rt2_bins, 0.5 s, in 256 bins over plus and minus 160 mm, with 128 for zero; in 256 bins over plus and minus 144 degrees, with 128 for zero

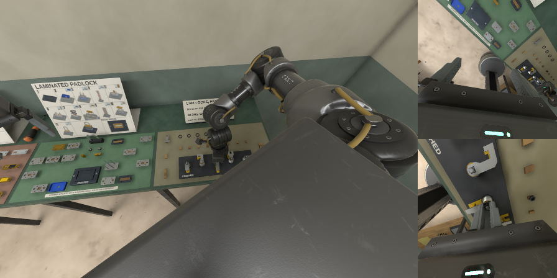R 342 -259 58, 0 0 -100, 80 -59 0, 12. L 549 228 406, 0 0 -100, 0 -100 0, 110. Head -36 58. Camera 106 -40 745, 43 -31 -85, -58 -81 0

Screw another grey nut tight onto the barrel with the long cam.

0 128 127 128 128 128 72 255 128 128 128 128 128 128 0 128 128
